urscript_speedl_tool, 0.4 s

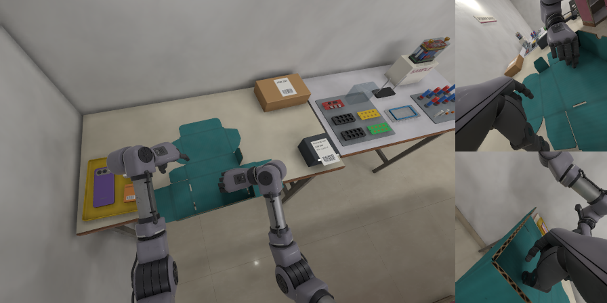R 35 793 280, -33 90 29, -91 -21 -37, 8, tips 15 30 124, 22 64 126, 5 44 74, -11 40 66, -27 38 59. L -162 729 340, 5 99 16, -82 14 -56, 58, tips 15 3 124, 25 -95 126, 5 -43 74, -11 -40 66, -27 -37 60. Base. Camera 1634, 5 88 48, 100 -5 0

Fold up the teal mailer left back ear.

speedl(in_tool([0.000, 0.000, 0.000, 0.00, 0.00, 0.00]), a=5) # right
rq_move(164) # right
set_thumb([0.000, 0.000, 0.000]) # right
set_index([0.000, 0.000, 0.000]) # right
set_middle([0.000, 0.000, 0.000]) # right
set_ring([0.000, 0.000, 0.000]) # right
set_little([0.000, 0.000, 0.000]) # right
speedl(in_tool([-0.011, 0.074, 0.094, 0.04, 0.15, -0.50]), a=5) # left
rq_move(167) # left
set_thumb([0.000, -0.034, -0.038]) # left
set_index([-0.003, 0.037, -0.036]) # left
set_middle([0.000, 0.000, 0.000]) # left
set_ring([0.000, 0.000, 0.000]) # left
set_little([0.000, 0.000, 0.000]) # left
set_base([0.000, 0.000, 0.000])
